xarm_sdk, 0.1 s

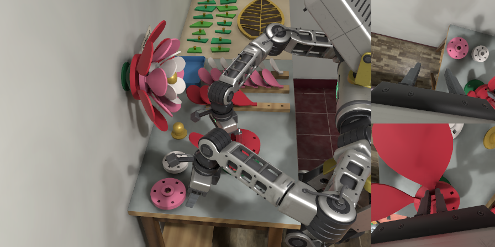R 437 132 124, -1 -1 -100, 61 -79 0, 13. L 459 412 212, 34 4 -94, 13 -99 0, 60. Base. Camera 209 1012 1086, 27 -67 -69, -95 -28 -10
right.set_servo_cartesian([437.4, 132.1, 124.3, -179.9, 0.7, 37.5])
right.set_gripper_position(97)
left.set_servo_cartesian([459.2, 412.3, 212.4, -179.9, -19.9, 7.3])
left.set_gripper_position(463)
base.move(0.0, 0.0, 0.0)

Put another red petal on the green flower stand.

right.set_servo_cartesian([437.2, 132.2, 119.4, -180.0, 0.6, 37.5])
right.set_gripper_position(73)
left.set_servo_cartesian([459.2, 412.5, 212.4, -179.9, -19.9, 7.3])
